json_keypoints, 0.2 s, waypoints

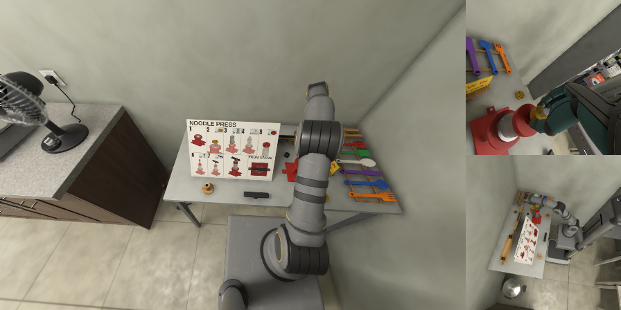R 447 -171 229, -1 0 -100, -91 -42 1, 22, tips 13 22 104, 18 57 106, 3 55 106. Base. Head 3 54. Camera 13 162 737, 59 3 -81, 5 -100 0
{"arm": {"points": [448.2, -171.1, 349.2, 466.2, -162.1, 229.1, 428.3, -179.5, 229.4], "thumb": [12.8, 21.6, 104.4], "index": [17.7, 56.6, 105.7], "middle": [2.7, 55.4, 105.8]}, "base": [0.0, 0.0, 0.000], "head": [0.051, 0.944]}

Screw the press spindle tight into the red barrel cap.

{"arm": {"points": [448.2, -170.6, 349.9, 466.4, -159.9, 229.8, 428.2, -180.9, 230.1], "thumb": [12.9, 21.2, 104.2], "index": [17.5, 57.1, 105.4], "middle": [2.7, 57.4, 105.8]}, "head": [0.049, 0.942]}
